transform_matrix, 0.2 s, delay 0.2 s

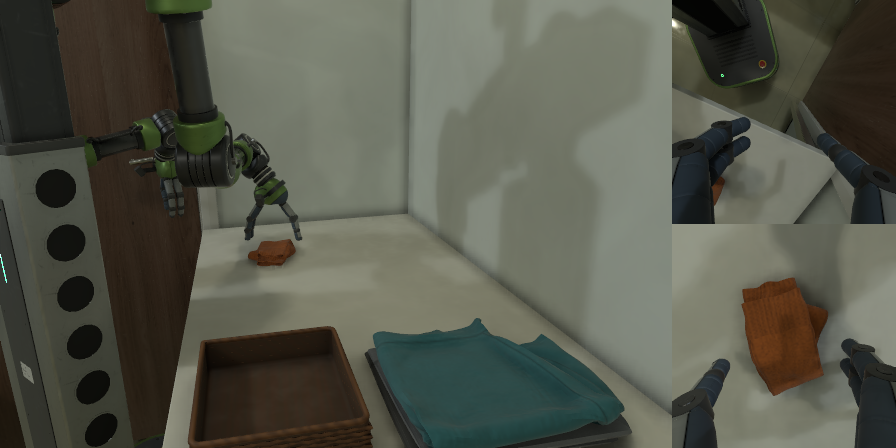R 450 -34 61, 0 -1 -100, -46 89 0, 122, tips 0 -69 147, 12 70 148, -12 70 148. L 320 230 127, 0 0 -100, 34 94 0, 72, tips 0 45 146, 12 -44 146, -12 -44 147. Base. Camera -469 -968 469, 76 59 -28, 61 -79 -3
right matrix: -0.890 -0.457 -0.001 0.450 -0.457 0.890 -0.005 -0.034 0.004 -0.004 -1.000 0.061; gripper: 0.122; thumb: 0.000 -0.069 0.147; index: 0.012 0.070 0.148; middle: -0.012 0.070 0.148
left matrix: -0.942 0.337 -0.003 0.320 0.337 0.942 -0.003 0.230 0.002 -0.004 -1.000 0.127; gripper: 0.072; thumb: 0.000 0.045 0.146; index: 0.012 -0.044 0.146; middle: -0.012 -0.044 0.147
base: 0.000 0.000 0.000

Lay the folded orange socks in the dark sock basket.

right matrix: -0.890 -0.457 0.000 0.449 -0.457 0.890 -0.003 -0.033 0.001 -0.003 -1.000 0.028; gripper: 0.119; thumb: 0.000 -0.066 0.146; index: 0.012 0.067 0.147; middle: -0.012 0.067 0.147
left matrix: -0.942 0.336 -0.003 0.320 0.336 0.942 -0.003 0.230 0.001 -0.004 -1.000 0.127; gripper: 0.073; index: 0.012 -0.045 0.146; middle: -0.012 -0.045 0.147
